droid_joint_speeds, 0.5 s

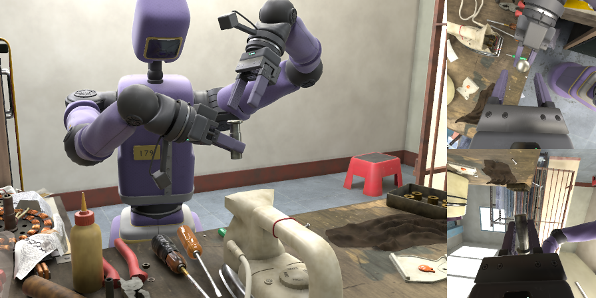R joints 96 -1 -36 54 -83 84 118, 485 116 157, -14 89 -43, -95 -24 -19, 20. L joints -33 131 85 86 -61 81 -24, 464 137 231, 38 -43 -82, -88 -44 -18, 45. Torso joints 84. Camera 1248 -45 339, -96 18 -23, 18 98 1

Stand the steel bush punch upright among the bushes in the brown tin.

[0.00, 0.00, 0.00, 0.00, 0.00, 0.00, 0.00, 0.86, -0.04, 0.00, -0.03, 0.07, -0.03, -0.09, 0.03, 0.34, 0.000]
